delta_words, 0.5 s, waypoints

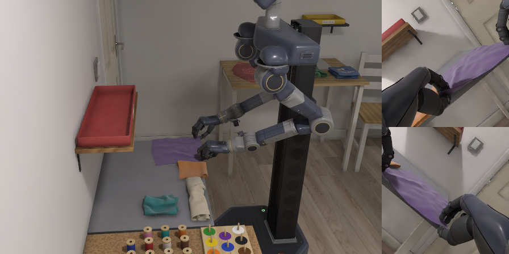R 39 933 1773, -54 83 -16, -79 -56 -25, 13, tips 15 33 124, 23 61 125, 6 61 125, -10 40 66, -21 39 60. L 59 934 1562, -56 83 7, 82 56 -10, 0, tips 17 -46 120, 23 -58 124, 6 -57 123, -10 -42 56, -22 -42 51. Base. Camera 942, 0 44 90, 100 0 0

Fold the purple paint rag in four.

R up 2 close 13t500507500i500490500m500492500r501500500l500500500 L up 3t500490496i499508497m499507498r500499499l500500500 B500500500
